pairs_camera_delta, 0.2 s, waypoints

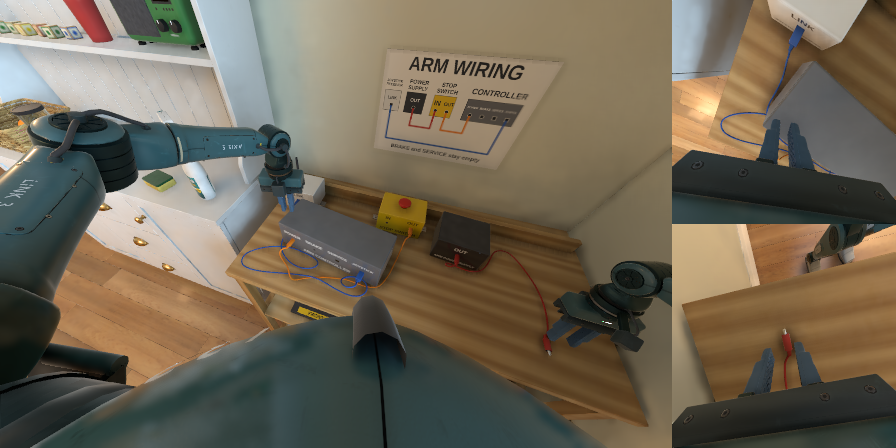R 522 260 514, -7 79 60, -94 -25 21, 30. L -144 -52 670, 0 67 74, 100 6 -5, 13. Base. Camera 612, 0 -66 -75

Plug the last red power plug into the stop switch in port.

R: position x=-1 y=+2 z=+2 | L: position x=+0 y=+0 z=+0 | base forward=+0 left=+0 turn_left=+0.0
